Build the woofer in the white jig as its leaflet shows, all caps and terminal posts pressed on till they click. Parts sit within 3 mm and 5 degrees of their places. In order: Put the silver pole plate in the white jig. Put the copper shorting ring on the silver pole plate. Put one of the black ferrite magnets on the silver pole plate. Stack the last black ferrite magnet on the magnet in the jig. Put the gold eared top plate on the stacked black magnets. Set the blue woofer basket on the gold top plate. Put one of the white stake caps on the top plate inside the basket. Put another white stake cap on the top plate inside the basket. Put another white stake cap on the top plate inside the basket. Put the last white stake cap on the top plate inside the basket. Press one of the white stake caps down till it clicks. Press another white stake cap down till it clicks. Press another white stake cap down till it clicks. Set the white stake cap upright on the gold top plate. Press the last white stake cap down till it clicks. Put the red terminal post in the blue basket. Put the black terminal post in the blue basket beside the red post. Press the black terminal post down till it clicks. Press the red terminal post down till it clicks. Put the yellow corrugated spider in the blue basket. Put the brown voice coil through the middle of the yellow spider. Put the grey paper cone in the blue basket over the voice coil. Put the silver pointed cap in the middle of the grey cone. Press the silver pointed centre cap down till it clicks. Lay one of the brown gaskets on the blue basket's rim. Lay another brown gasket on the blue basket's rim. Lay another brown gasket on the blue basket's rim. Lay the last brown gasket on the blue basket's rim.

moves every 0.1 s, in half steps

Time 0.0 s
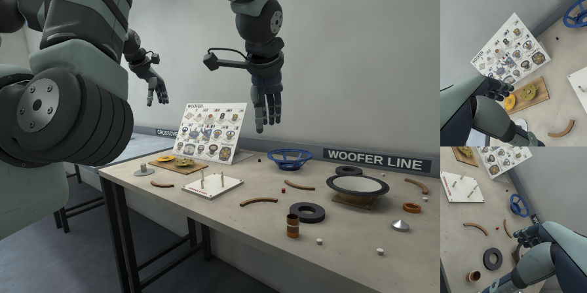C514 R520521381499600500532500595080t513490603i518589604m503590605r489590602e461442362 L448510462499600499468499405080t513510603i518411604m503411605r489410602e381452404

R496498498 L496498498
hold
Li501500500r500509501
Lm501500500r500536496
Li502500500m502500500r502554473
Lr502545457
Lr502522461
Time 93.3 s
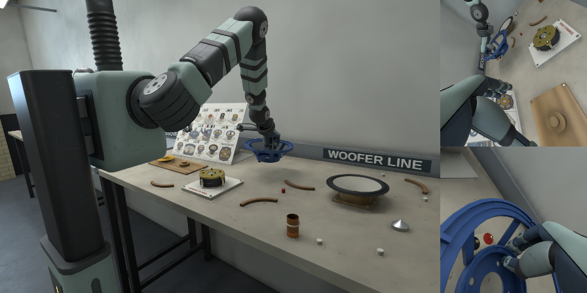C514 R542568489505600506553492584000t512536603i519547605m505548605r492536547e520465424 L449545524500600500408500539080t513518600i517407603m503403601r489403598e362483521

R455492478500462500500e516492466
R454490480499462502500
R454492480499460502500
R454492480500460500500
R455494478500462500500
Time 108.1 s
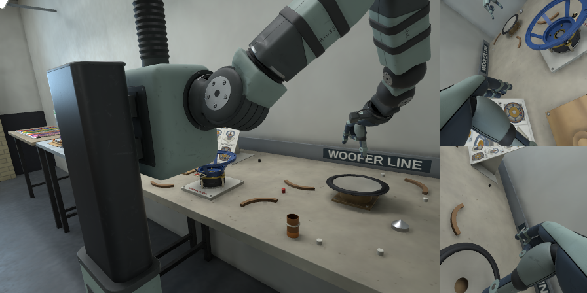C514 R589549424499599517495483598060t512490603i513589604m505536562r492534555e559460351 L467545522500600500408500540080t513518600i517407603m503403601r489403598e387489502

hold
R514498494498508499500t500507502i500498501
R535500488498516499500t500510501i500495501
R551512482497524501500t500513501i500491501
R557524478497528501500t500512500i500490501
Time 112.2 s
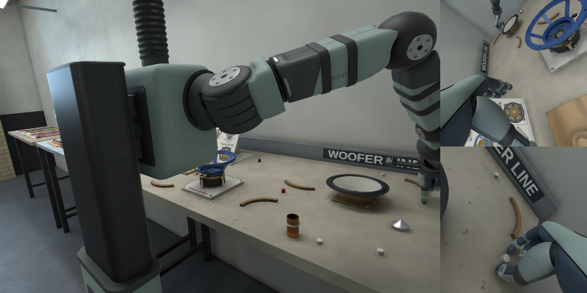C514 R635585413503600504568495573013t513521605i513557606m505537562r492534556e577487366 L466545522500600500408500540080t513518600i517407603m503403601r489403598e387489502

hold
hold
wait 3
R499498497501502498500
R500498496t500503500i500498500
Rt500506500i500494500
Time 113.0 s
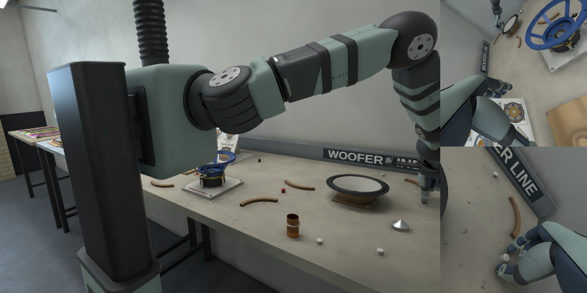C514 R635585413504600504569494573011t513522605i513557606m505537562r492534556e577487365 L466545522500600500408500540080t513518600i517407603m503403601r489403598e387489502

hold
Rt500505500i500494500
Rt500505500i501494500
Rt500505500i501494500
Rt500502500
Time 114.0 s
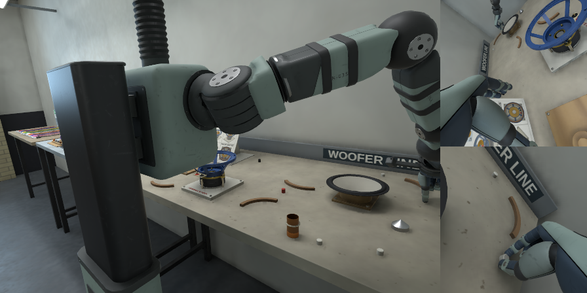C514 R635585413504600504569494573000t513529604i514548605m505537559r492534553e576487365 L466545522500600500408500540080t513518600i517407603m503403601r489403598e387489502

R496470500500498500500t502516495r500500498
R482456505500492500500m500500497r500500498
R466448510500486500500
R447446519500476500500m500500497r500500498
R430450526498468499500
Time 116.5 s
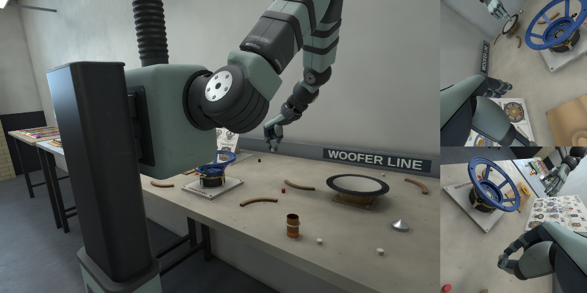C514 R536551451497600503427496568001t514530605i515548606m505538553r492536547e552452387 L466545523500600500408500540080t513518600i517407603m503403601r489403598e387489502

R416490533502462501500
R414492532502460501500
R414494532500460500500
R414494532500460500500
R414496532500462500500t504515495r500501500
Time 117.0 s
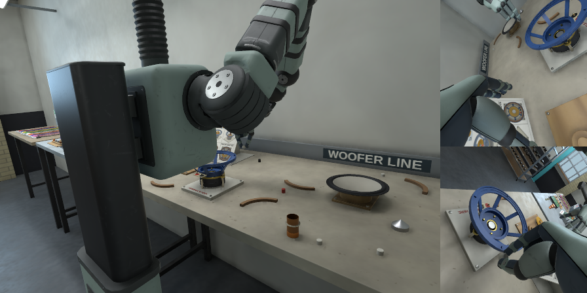C514 R513550460496600501408496538001t514530605i515548606m505538553r492536547e544453402 L466545523500600500408500540080t513518600i517407603m503403601r489403598e387489502

R416498533500462500500
R416500533500460500500
R415504530501460503500
R415512530501462503500
R423524527500466500500
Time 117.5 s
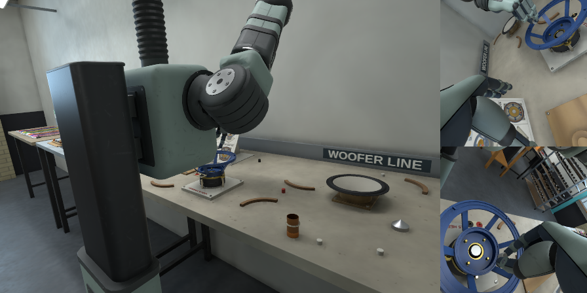C514 R491552469495600499400495504001t517530605i515548606m505538553r492537547e534458418 L466545523500600500408500540080t513518600i517407603m503403601r489403598e387489502

R449544518500478500500t500515494
R480562506502490501500
R498562499
R502548496
R502526496501500498500
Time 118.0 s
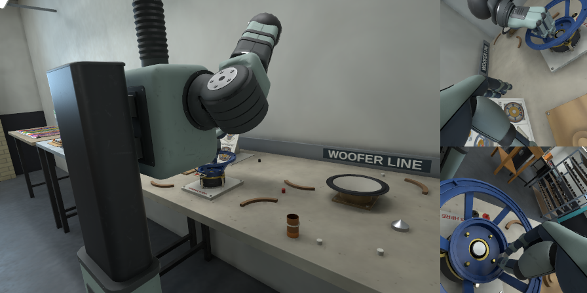C514 R486565470495600499400495497001t516530604i515548606m505538553r492537547e530468428 L466545523500600500408500540080t513518600i517407603m503403601r489403598e387489502

hold
hold
hold
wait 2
R502498496
R503498495
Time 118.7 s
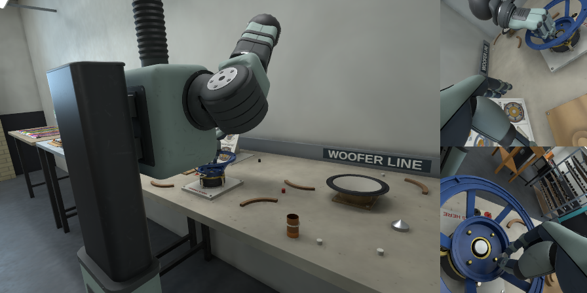C514 R487566471496600500400496496001t516530604i515548606m505538553r492537547e530469428 L466545523500600500408500540080t513518600i517407603m503403601r489403598e387489502

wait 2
R499500497
hold
R499504497499500502500t500515495
R496510498
R496514500499500502500e512520508
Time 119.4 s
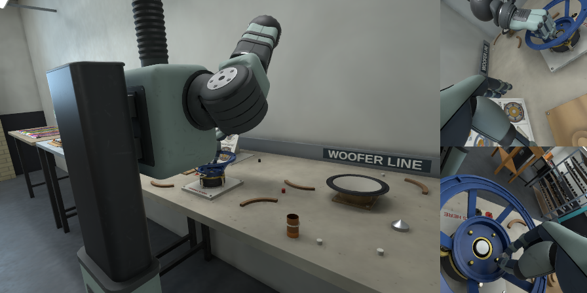C514 R486567470495600499400495497001t515530605i515548606m505538553r492537547e530470429 L466545523500600500408500540080t513518600i517407603m503403601r489403598e387489502

R496512500499500502500e514520507
R498508499e511516505
hold
hold
hold
R500500496
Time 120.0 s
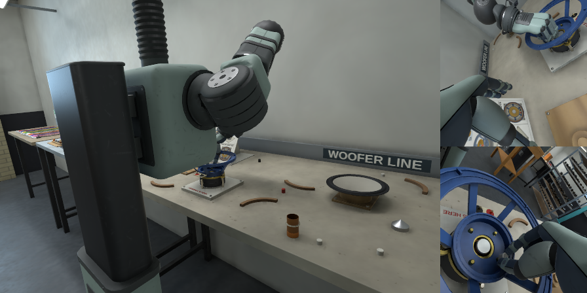C514 R486569471494600499400494497001t515530605i515548606m505538553r492537547e532472429 L466545523500600500408500540080t513518600i517407603m503403601r489403598e387489502

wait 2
R500500496
R500502496501500498500
R500504496
hold
R501502498
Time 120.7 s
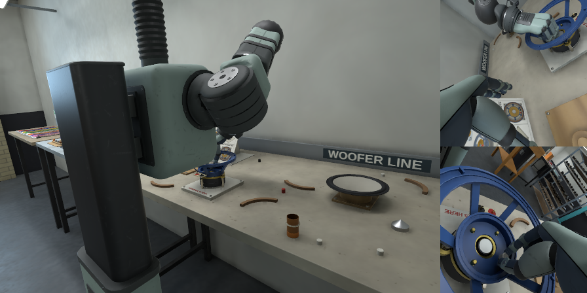C514 R486570470495600499400495496001t515530605i515548606m505538553r492537547e532472430 L466545523500600500408500540080t513518600i517407603m503403601r489403598e387489502

R501504498
R499504497
R499504497
R499502497502500501500
R499502497
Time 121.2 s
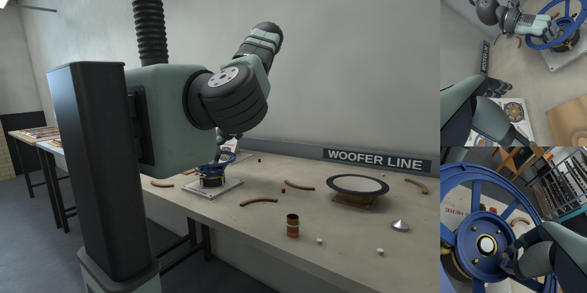C514 R486571471494600499400494496001t515529605i515548606m505538553r492537547e532473430 L466545523500600500408500540080t513518600i517407603m503403601r489403598e387489502

R499498497500500500500
hold
hold
hold
hold
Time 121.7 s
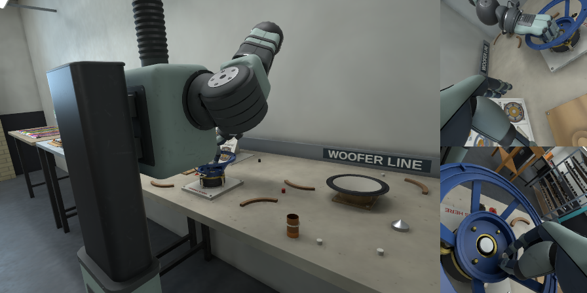C514 R486570471494600499400494496001t515529605i515548606m505538553r492537547e532473430 L466545523500600500408500540080t513518600i517407603m503403601r489403598e387489502

hold
Rt500508498i500492498
Rt501500500i500499500
Rt500499500i500501500
hold
Rt500500499i500501500
Rt500499500i500501500
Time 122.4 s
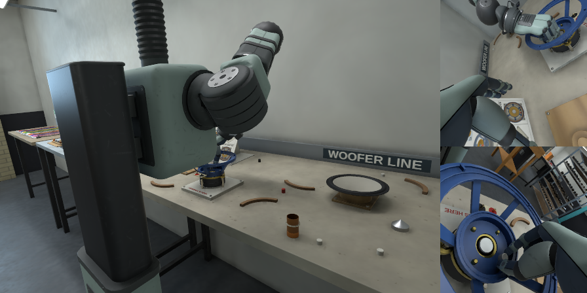C514 R486570471494600499400494496004t515527605i515550606m505538553r492537547e532473430 L466545523500600500408500540080t513518600i517407603m503403601r489403598e387489502

Rt500496499i500506499
Rt499493499i499507499m500499504r500499504
Rt498495500i498505500m500498506
Rt497496500m500499507r500499504
Rt497497500i498503500m500500505r500499504
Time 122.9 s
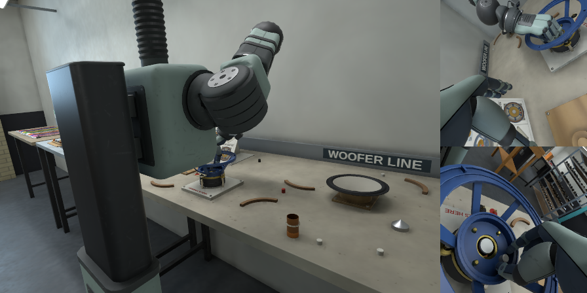C514 R486570470494600499400494496009t514523604i514554605m505536558r492536551e532473430 L466545522500600500408500540080t513518600i517407603m503403601r489403598e387489502

R502498496t497497500m500501503r500499504
Ri498503500m500500502
R503498495t497497501r500499502
R501498494t499500500i499500500m500500501
R501496494t500507499i501494499m500500499
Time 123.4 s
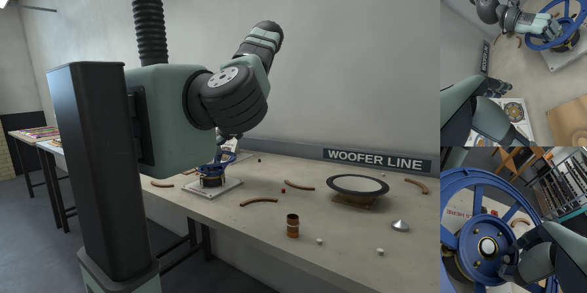C514 R486570470495600499400494496012t512522604i512557605m505536562r492534555e532472430 L466545523500600500408500540080t513518600i517407603m503403601r489403598e387489502

R500488496t501513497i502488497m500500497r500500497
R500474496t500499500i500501500m500500501r500500501
R500456496t500495501r500500501
R498440495m500500502
R507434495500504500500t500495501i499505501
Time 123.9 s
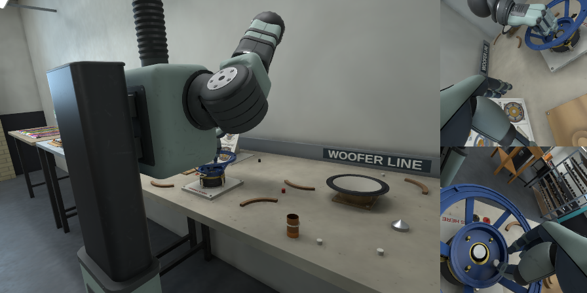C514 R486562469495600499400494496009t512524604i513555605m506536562r492534555e532467426 L466545523500600500408500540080t513518600i517407603m503403601r489403598e387489502

R525436494500512500500
R546448493500522500500
R564470491502532501500
R576490490502536501500
R580498490499538502500
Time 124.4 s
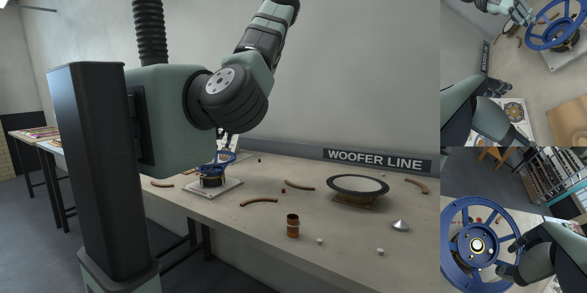C514 R499551468494600501402494518013t512521604i512558606m506536562r492534555e539459414 L466545522500600500408500540080t513518600i517407603m503403601r489403598e387489502

R578500491499538502500
R578502491500540500500
R579504489501540498500
R579504489500538500500
R578504491500538500500
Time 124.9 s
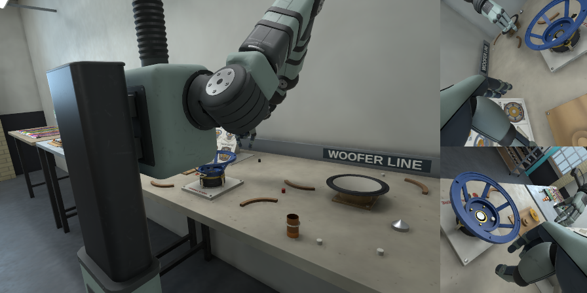C514 R519552467494600503414494551013t512521604i512558606m506536562r492534555e548457404 L466545523500600500408500540080t513518600i517407603m503403601r489403598e387489502

R578506491500538500500
R579506489500538500500
R579506489500538500500
R578508491501540498500
R578508491501540498500
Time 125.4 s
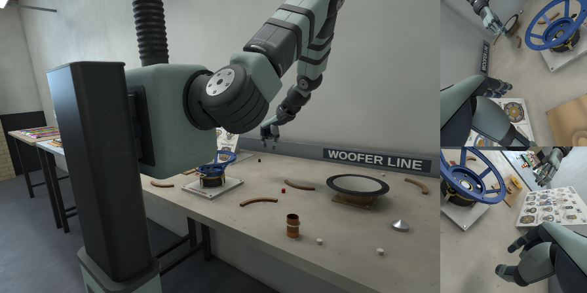C514 R540554465496600504437494578013t512521604i512558606m506536562r492534555e555459395 L466545523500600500408500540080t513518600i517407603m503403601r489403598e387489502

R576508490500538500500
R578508491500538500500
R579510489500538500500
R578510491500538500500
R578510491500540500500
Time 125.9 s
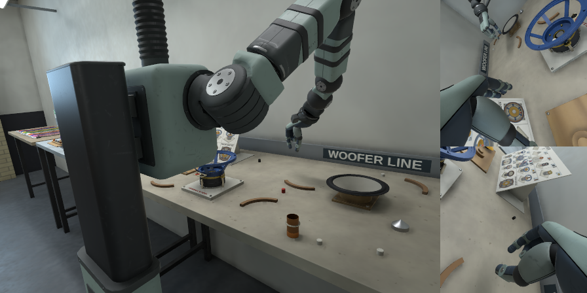C514 R560557464497600505468494595013t512521604i512558606m506536562r492534555e560461389 L466545523500600500408500540080t513518600i517407603m503403601r489403598e387489502

R578510491501540498500e519518484
R576512490501538498500
R576512490500538500500
R578512491500538500500
R578512491500540500500
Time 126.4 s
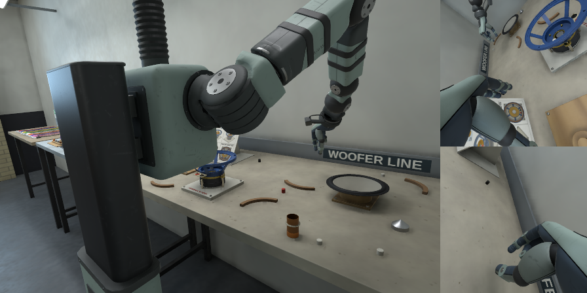C514 R581560462499600505503495600013t512521604i512558606m506536562r492534555e564465387 L466545522500600500408500540080t513518600i517407603m503403601r489403598e387489502

R578512491501540498500
R578512491501538498500
R576514490500538500500
R576516490500538500500
R577516492501540498500
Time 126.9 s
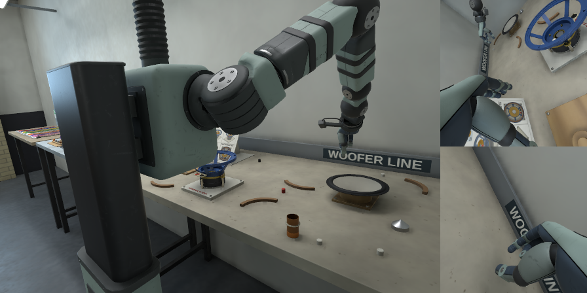C514 R602564461501600505537495593013t512521604i512558606m506536562r492534555e567470388 L466545522500600500408500540080t513518600i517407603m503403601r489403598e387489502

R577516492501540498500
R575516492500538500500
R576518490500538500500
R575520492501538498500
R575524492501538498500
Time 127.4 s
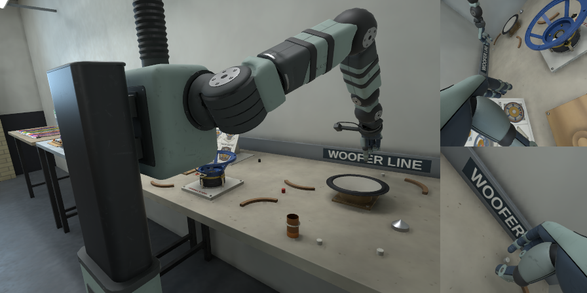C514 R622569459503600504567495574013t512521604i512558606m506536562r492534555e569479394 L466545522500600500408500540080t513518600i517407603m503403601r489403598e387489502

R568524493500534500500
R559524493500530500500
R547524494501524498500
R533528496501518498500
R520522496500512500500
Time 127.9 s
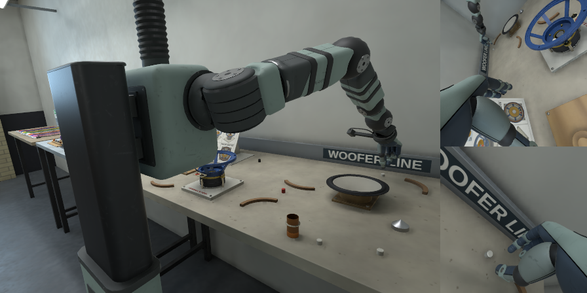C514 R637577458504600503584495555013t512521604i512558606m506536562r492534555e571491401 L466545523500600500408500540080t513518600i517407603m503403601r489403598e387489502

hold
hold
R497498496
hold
hold
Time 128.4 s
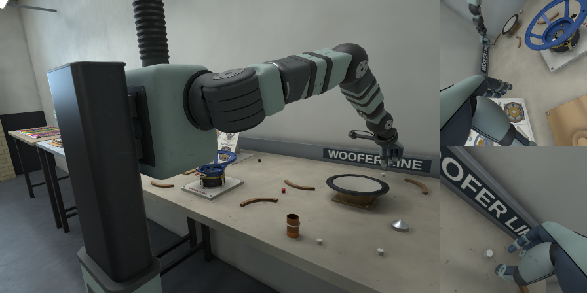C514 R638578458504600503585495553013t512521604i512558606m506536562r492534555e571493402 L466545522500600500408500540080t513518600i517407603m503403601r489403598e387489502

R501500498
R499502502
R496504505
R496506505
R496506505
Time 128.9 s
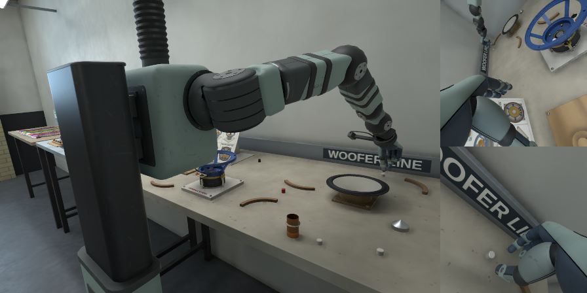C514 R637579459504600503585495553013t512521604i512558606m506536562r492534555e570494402 L466545523500600500408500540080t513518600i517407603m503403601r489403598e387489502

R496506505501500498500
R497506505
R497506505
R497506505
R496508505
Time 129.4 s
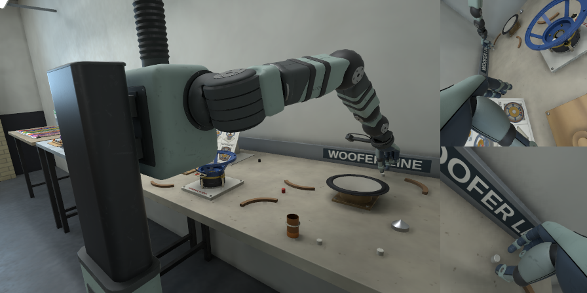C514 R637581461505600503585494553013t512521604i512558606m506536562r492534555e570496404 L466545523500600500408500540080t513518600i517407603m503403601r489403598e387489502

R496508503
R497508501
R498508499
R498508499
R499506497
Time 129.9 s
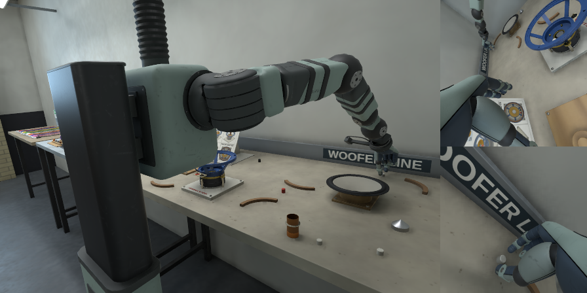C514 R637584462505600503585494553013t512521604i512558606m506536562r492534555e570499405 L466545523500600500408500540080t513518600i517407603m503403601r489403598e387489502

R499506497
R499506497
R499506497
R499504497
hold
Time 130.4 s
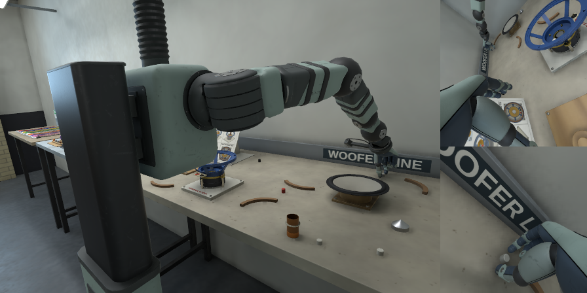C514 R637585462505600503585494553013t512521604i512558606m506536562r492534555e570500405 L466545522500600500408500540080t513518600i517407603m503403601r489403598e387489502

R497504496
R499506497
R499498497
Rt501500500
hold
hold
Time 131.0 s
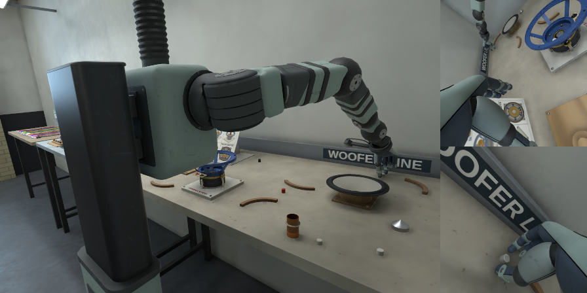C514 R637585462505600503585494553013t513521604i512558606m506536562r492534555e570500406 L466545523500600500408500540080t513518600i517407603m503403601r489403598e387489502

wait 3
Rt500501500i501497500
Rt500505500i501494500
hold
Ri500494500
Rt499504500i500494500
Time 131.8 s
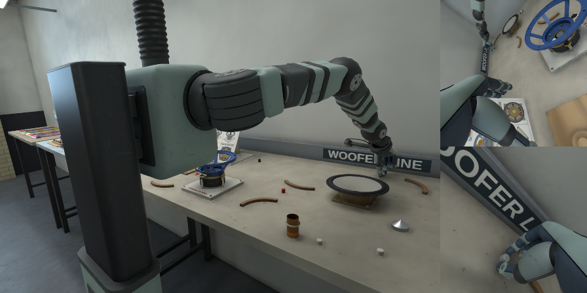C514 R637585462505600503585494553006t513525604i513552606m506536562r492534555e570500405 L466545523500600500408500540080t513518600i517407603m503403601r489403598e387489502

Rt499504500i500494500
Rt500504500i501494500
Rt501502500i501496499
Rt501507497i502491496m500500499r500500499
Rt501513495i502487494m500500497r500500497
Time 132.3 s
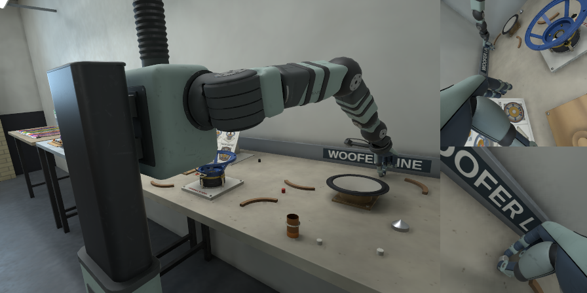C514 R637585462505600503585494553002t513527605i514547606m506536562r492534555e570500405 L466545523500600500408500540080t513518600i517407603m503403601r489403598e387489502

R499498497t501515495i502486494
R499486497m500500497
R495472497500498500500t502514495m500500497r500500498
R483462503500494500500r500500498
R466458510500490500500m500500497r500500498
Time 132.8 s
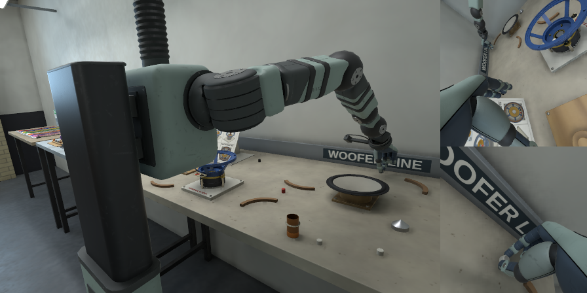C514 R635581463505600503584494554001t512528604i513547605m506536557r492534551e570495405 L466545523500600500408500540080t513518600i517407603m503403601r489403598e387489502

R449454518500484500500
R435452524499480502500m500500497r500500498
R424450528499476502500
R416448531500472500500
R414448532500472500500m500501499r500501498
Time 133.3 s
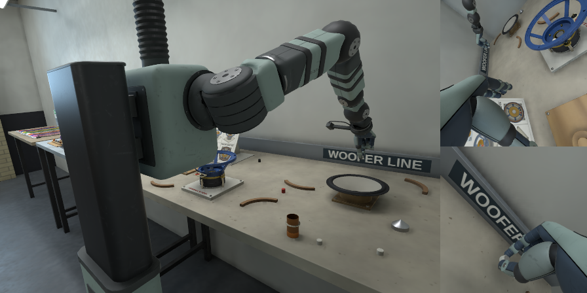C514 R618568469504600504572495569001t512528604i513547605m506536554r492534549e566479402 L466545523500600500408500540080t513518600i517407603m503403601r489403598e387489502

R413450534499472502500
R412452535499472502500
R412454535500472500500
R413458534500472500500m500500499r500501499
R418462532499474502500
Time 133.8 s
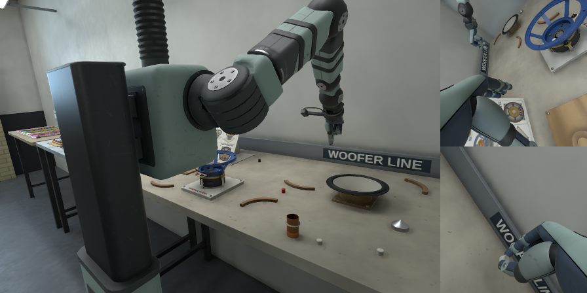C514 R595556479503600504552495585001t512528604i513547605m506538553r492535547e558467402 L466545523500600500408500540080t513518600i517407603m503403601r489403598e387489502

R427468527499476502500
R438474523502478501500
R449486518502482501500
R464494511500488500500
R480500506
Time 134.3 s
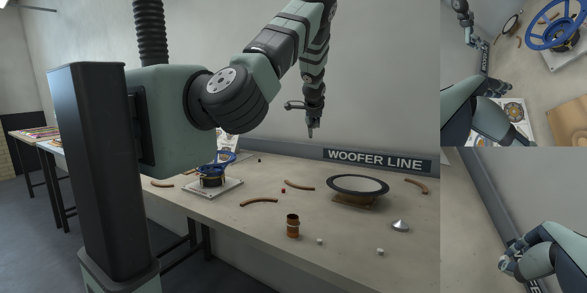C514 R580551485502600504536495593001t512528604i513547605m506537553r492536547e553462404 L466545523500600500408500540080t513518600i517407603m503403601r489403598e387489502

hold
R499500497
hold
B499500500
B493501500
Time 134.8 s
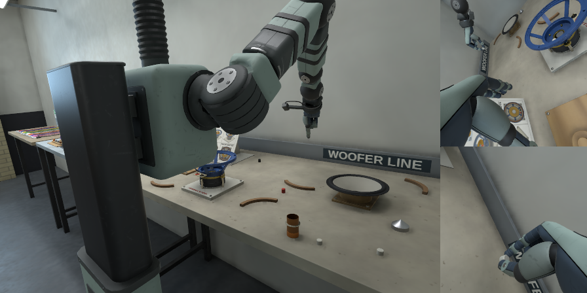C514 R579551485502600504536495593001t512528604i513547605m506537553r492536547e553462404 L466545522500600500408500540080t513518600i517407603m503403601r489403598e387489502

B482503500
Rt503514496 B468506500
B456508499
B446510499
B440511499
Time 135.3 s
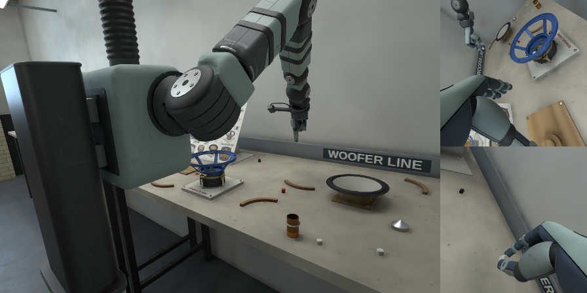C514 R561551472502600504536495593001t514528604i513547605m506537553r492536547e538461393 L449545510500600500408500540080t513518600i517407603m503403601r489403598e372490491

B436512500
B436512499
B440511499
B446510499
B454508500
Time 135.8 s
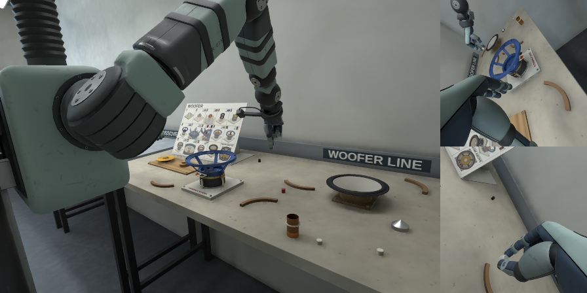C514 R536551453502600504536495593001t514528604i513547605m506537553r492536547e512462374 L423545491500600500408500540080t513518600i517407603m503403601r489403598e347489472

B464506500
B477504500
hold
hold
hold
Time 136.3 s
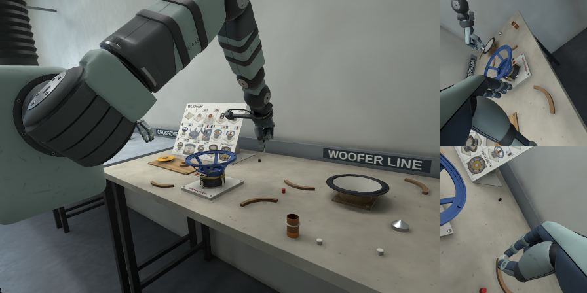C514 R530551448502600504536495593001t514528604i513547605m506537553r492536547e504462368 L418545486500600500408500540080t513518600i517407603m503403601r489403598e338489466

hold
hold
hold
hold
hold
